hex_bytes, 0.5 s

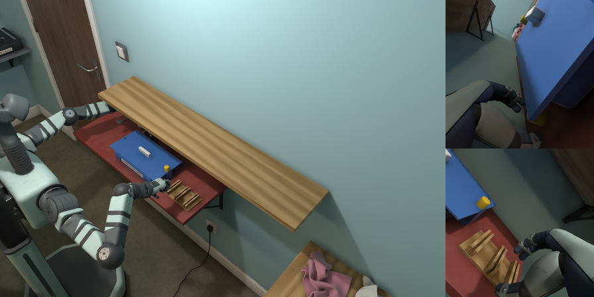R -250 1201 993, 19 96 22, 63 -29 72, 46, tips 12 10 105, 20 69 105, 5 68 105, -8 34 55. L -387 1281 1467, 35 94 -4, -76 31 58, 42, tips 13 -12 104, 20 -67 105, 5 -67 105, -8 -34 56. Base. Camera 2116, 1 69 73, 100 -1 0

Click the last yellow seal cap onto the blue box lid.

7FC7FE8008008008006D580080080080080080080080080080080080081A77788B6C081083978F800800800800800800800800800800800800800800800
